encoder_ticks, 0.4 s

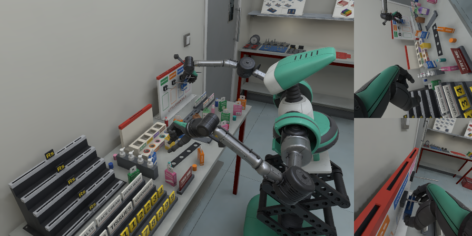R joints 130 19 -122 43 -101 93 -51, 741 -343 996, 42 -10 -90, -25 -97 -1, 49, tips 16 15 124, 21 80 125, 4 77 125, -12 72 122, -27 75 110. L joints 103 93 -56 100 110 -67 -74, 537 452 1073, 64 27 -72, -37 93 1, 24, tips 15 -20 124, 15 -74 126, 6 -43 74, -10 -40 66, -22 -39 59. Torso joints 138. Base. Camera 222 1205 1675, 30 -81 -51, -94 -34 -3
3522,2267,657,2535,899,3101,1469,49,16,15,124,21,80,125,4,77,125,-12,72,122,-27,75,110,3216,3103,1406,3184,3301,1283,1205,24,15,-20,124,15,-74,126,6,-43,74,-10,-40,66,-22,-39,59,138,0,0,2048

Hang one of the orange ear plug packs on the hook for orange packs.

3548,2280,660,2566,900,3119,1472,78,16,-1,124,21,96,125,4,94,125,-12,94,122,-27,93,108,3216,3103,1406,3184,3302,1283,1205,24,15,-20,124,15,-74,125,6,-44,74,-10,-40,66,-21,-39,59,138,0,0,2048
